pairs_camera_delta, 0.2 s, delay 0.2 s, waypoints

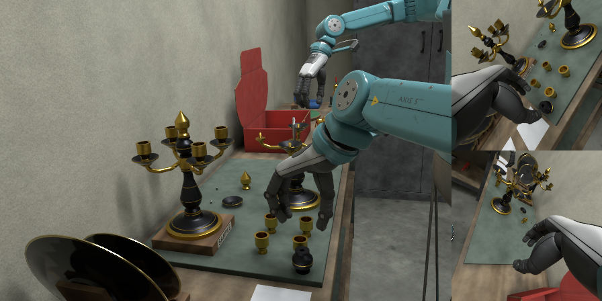R 252 -141 1105, 8 95 30, -77 25 -59, 44, tips 15 18 124, 21 76 125, 4 77 125. L 124 107 613, 8 95 30, 76 14 -63, 48, tips 15 -15 124, 21 -78 126, 4 -79 125. Camera 408, -8 -95 -30

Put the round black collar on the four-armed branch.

R: position x=+0 y=+0 z=+0 grip=+1 thumb thumb_x=+0 thumb_y=+0 thumb_z=+0 index index_x=+0 index_y=+0 index_z=+0 middle middle_x=+0 middle_y=+0 middle_z=+0 | L: position x=+2 y=+23 z=+7 grip=+1 thumb thumb_x=+0 thumb_y=+1 thumb_z=+0 index index_x=+0 index_y=+0 index_z=+0 middle middle_x=+0 middle_y=+0 middle_z=+0
